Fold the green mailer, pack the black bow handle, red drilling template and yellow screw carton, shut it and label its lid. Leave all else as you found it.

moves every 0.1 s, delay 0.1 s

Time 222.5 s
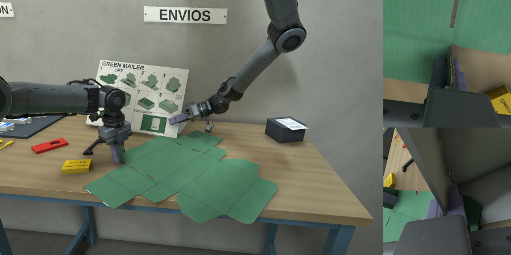C522 R483590487408539496517549586007e576498452 L444603429502600502437503422006e408526349

hold
L490502499
hold
hold
L490502499
hold
hold
L490502499
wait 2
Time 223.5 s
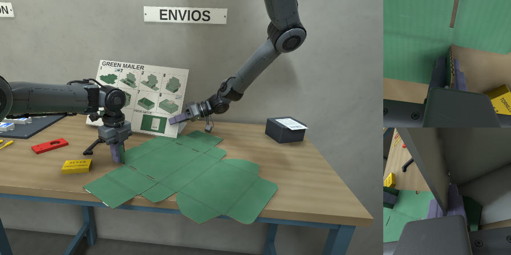C522 R483590487408539496517549586007e576498452 L443603430502600502437503423006e408526350

L490502499
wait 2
L490502499498502502500
hold
L490502499497501503500
hold
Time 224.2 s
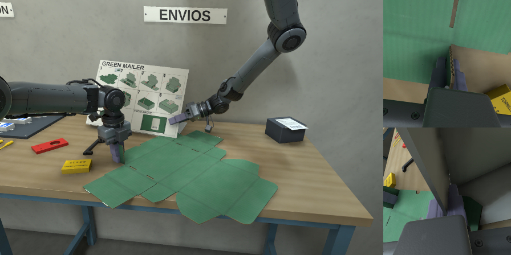C522 R483590487408539496517549586007e576498452 L443603430503600503436504423007e408526350

hold
L490502499
hold
hold
L489502499
hold
hold
L490502499
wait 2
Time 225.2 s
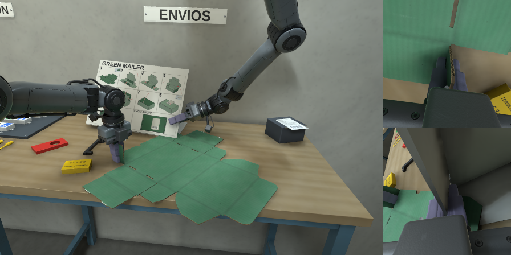C522 R483590487408539496517549586007e576498452 L443603430502600502436503423006e408526350

hold
hold
hold
hold
hold
L490501499
hold
L490502499
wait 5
L490502499
hold
hold
hold
hold
L490502499498502503500
hold
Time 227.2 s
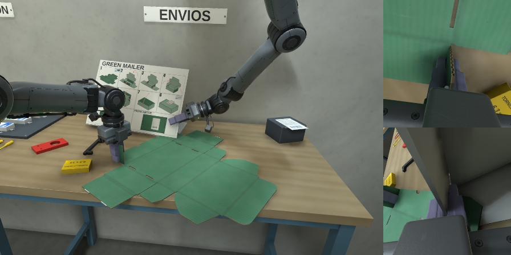C522 R483590487408539496517549586007e576498452 L443603430502600502436503423006e408526350

hold
L490501499
hold
hold
L489502500
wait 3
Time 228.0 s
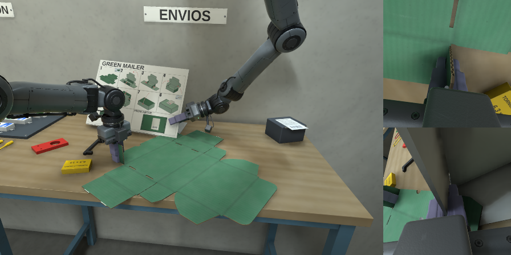C522 R483590487408539496517549586007e576498452 L443603430502600502435503424007e408526350

hold
hold
hold
hold
hold
L489501500
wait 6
L488501500497502503500
hold
hold
hold
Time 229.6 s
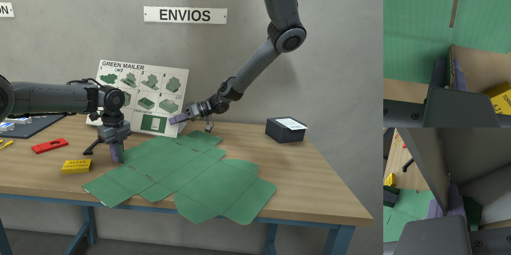C522 R483590487408539496517549586007e576498452 L443603430502600502435503424007e408526350

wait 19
L489502500
hold
hold
hold
hold
L489501500
hold
hold
hold
hold
hold
L489501501
hold
hold
hold
hold
hold
hold
hold
hold
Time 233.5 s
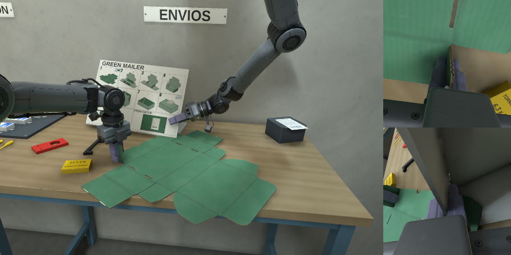C522 R483590487408539496517549586007e576498452 L442603430502600502435503424007e408526351

L489501501
hold
hold
hold
L488501501
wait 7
L488502501499501503500
L488503500499501504500
L488503500500500505500
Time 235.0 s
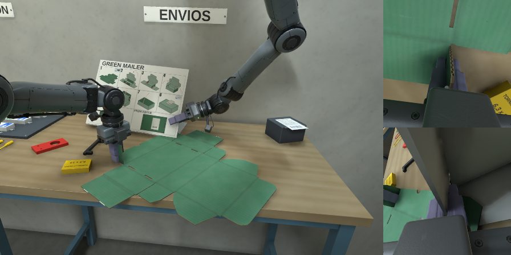C522 R483590487408539496517549586007e576498452 L442603431502600502435503424007e408526350

L487504500500500506500
L487505500500501506500
L487506499500501506500
L487507499500501506500
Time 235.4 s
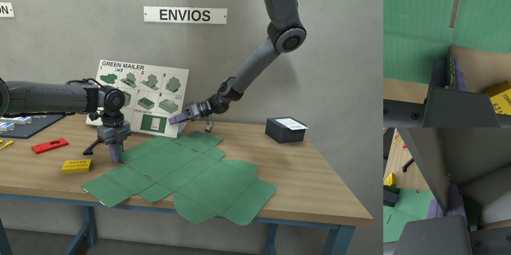C522 R483590487408539496517549586007e576498452 L442603431500600504435503424007e405526351

hold
L487507499
hold
hold
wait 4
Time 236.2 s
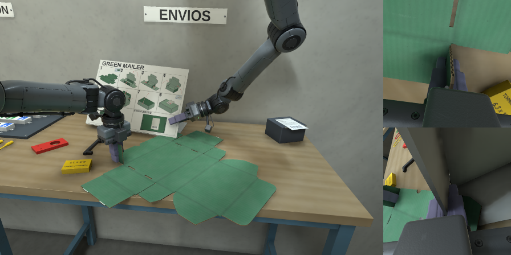C522 R483590487408539496517549585007e576498452 L442603431499600505435503424007e404525351

hold
hold
hold
L486507499
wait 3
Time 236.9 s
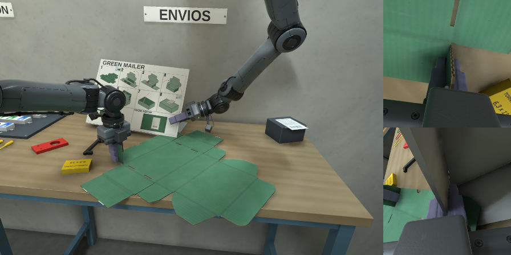C522 R483589487408538496516549585008e576498452 L441603431498600506435504424007e402525352

hold
hold
hold
hold
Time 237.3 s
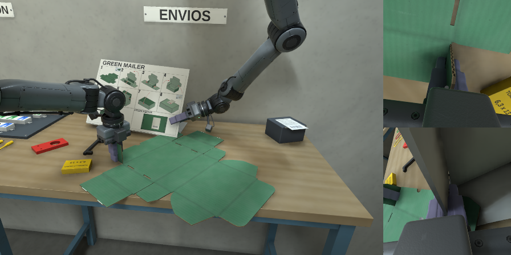C522 R483589488408538496516549585007e576498452 L441603432498600507434504425007e401525352

hold
hold
hold
hold
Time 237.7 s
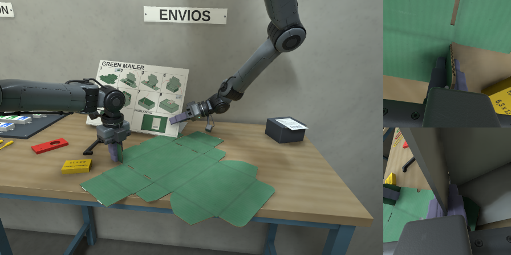C522 R483590488408538496517549586007e576498452 L441603432498600507434504425007e402525352

hold
hold
L490506493
L490505494
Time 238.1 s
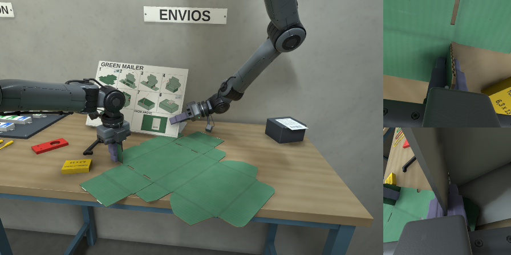C522 R483590488408538496516549586007e576498452 L441603432498600507434504425007e401525352

L490505494
L490505495
L489505496
L489505496497499503500
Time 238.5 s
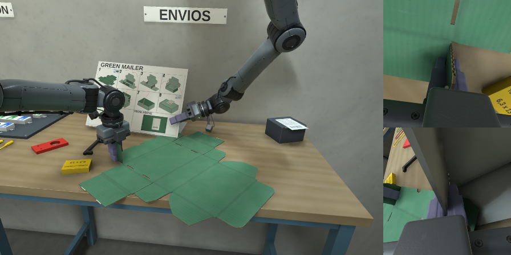C522 R483590488408538496516549586007e576498452 L440603433498600507433503426007e402525353

hold
hold
hold
hold
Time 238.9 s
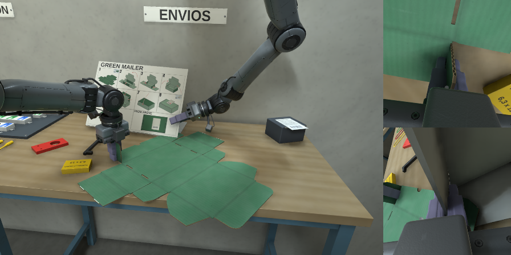C522 R484590488408538496516549586007e576498452 L440603433498600506433503426007e402525353

hold
hold
hold
hold
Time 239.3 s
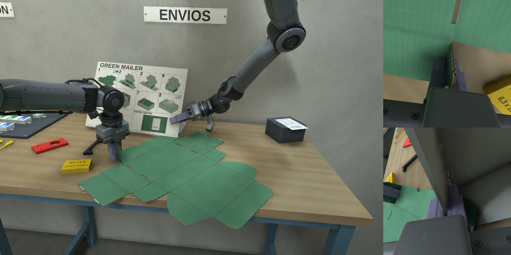C522 R484590488408538495516549586007e576498452 L440603433498600507433503426007e401525353

hold
hold
hold
hold
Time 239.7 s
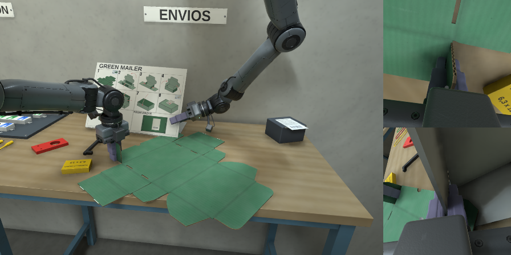C522 R484590488408538495516549586007e576498452 L440603433498600506433503426007e402525353

L491505494
hold
hold
hold
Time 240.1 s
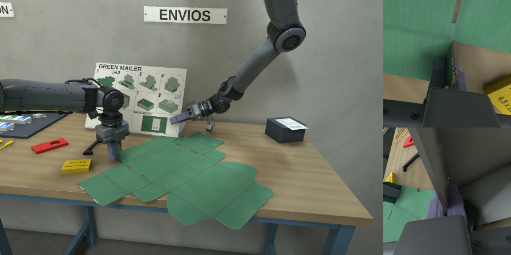C522 R484590488408538495516549586007e576498452 L439604433498600507433503426007e402525353

hold
hold
hold
hold
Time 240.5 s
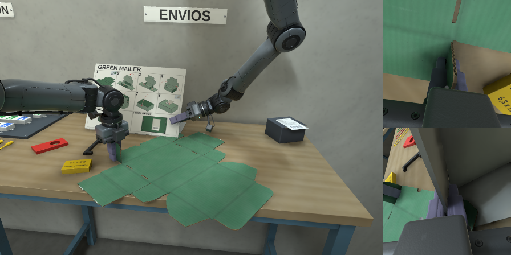C522 R484590488408538495516549586007e576498452 L439604433498600506433503426007e402525353

hold
hold
hold
hold
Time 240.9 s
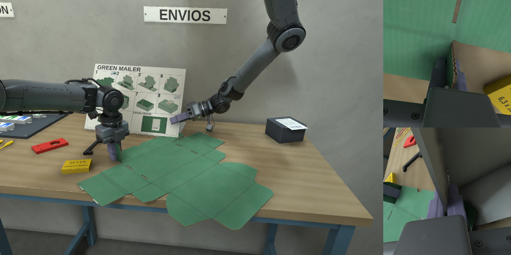C522 R484590488408538495516549586007e576498452 L439604433498600506433503426007e402525353

hold
L491505494
hold
hold
hold
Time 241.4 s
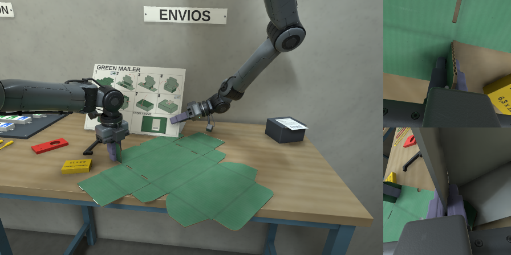C522 R484589488408538495515549586008e576498452 L439604433498600506433503426007e402525353

hold
hold
hold
hold
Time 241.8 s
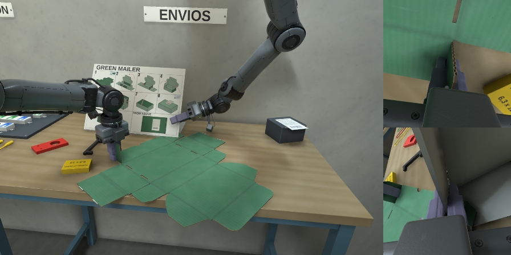C522 R484589488408538495515549586008e576498452 L439604433498600506432503426007e402525353

hold
hold
hold
hold
hold
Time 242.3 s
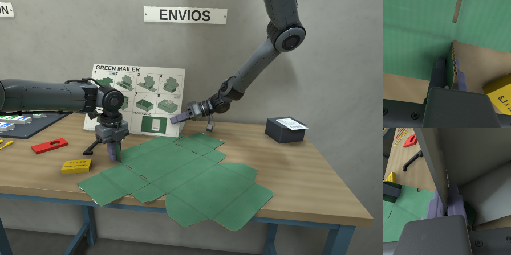C522 R484589488408538495515549586008e576498452 L439604433498600506432503426007e402525353

hold
hold
L492505494
hold
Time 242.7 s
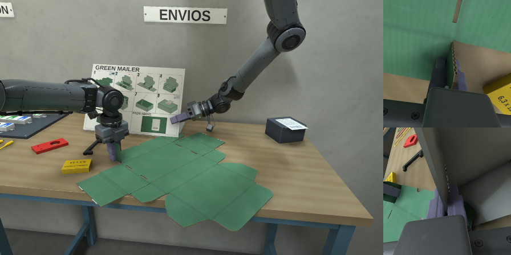C522 R484589488408538495515549586008e576498452 L439604433498600506432503426007e402525353

hold
L491505494498499503500
L490505495498500503500
L489505496
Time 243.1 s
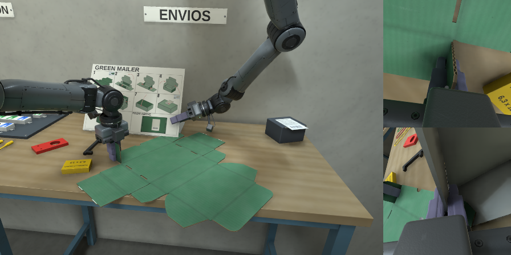C522 R484589489408538495515549586008e576498452 L439604433498600506432503427007e402525353

L488505497
L489505496
L489505496
L491505495
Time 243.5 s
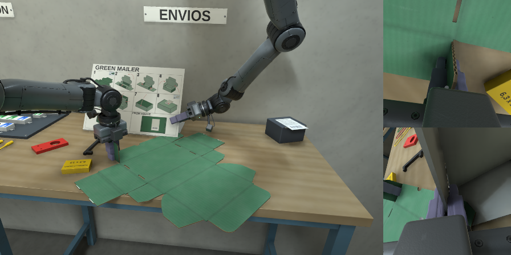C522 R484589489408538495515549586008e576498452 L438604434498600506431503428007e402525353

hold
L491505495
hold
L491505495497498503500
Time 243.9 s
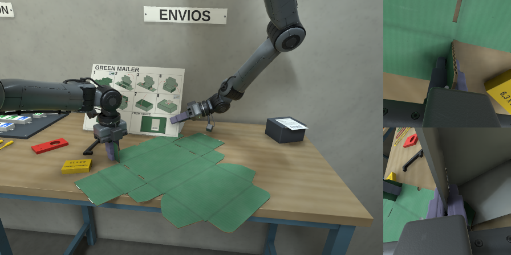C522 R484589489408538495515549586008e576498453 L437604434498600506431503428007e402525353

hold
L491505495
Le501500498
hold
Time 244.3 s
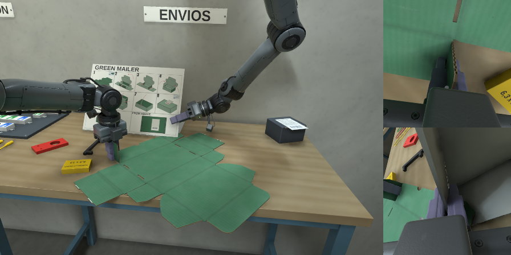C522 R484589489408538495516549586008e576498453 L437603435498600506430503428007e402525353

hold
hold
L491505495
L491505495498498503500
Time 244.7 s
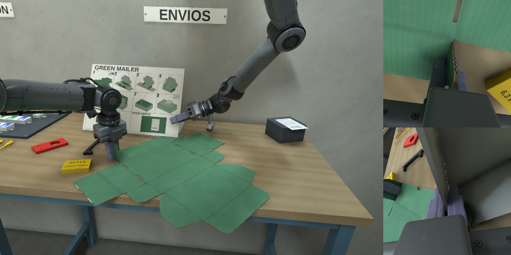C522 R484589489408538495516549586008e576498453 L437603435498600506430503428007e403525353

hold
hold
hold
hold
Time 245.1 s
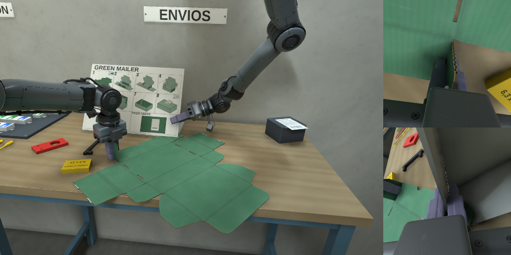C522 R484589489408538495516549586008e576498453 L437603435497600506430503429007e402525353

L492505495497498502500
hold
L491505495
hold
L492505495498498503500
